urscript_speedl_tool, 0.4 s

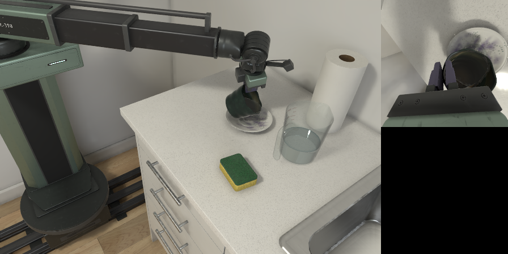R 190 542 818, 10 91 40, 20 37 -90, 9. Base. Camera 650, 0 66 75, 100 0 0

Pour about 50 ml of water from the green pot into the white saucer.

speedl(in_tool([0.002, 0.002, -0.001, 0.01, -0.03, 0.02]), a=5)
rq_move(238)
set_base([0.000, 0.000, 0.000])
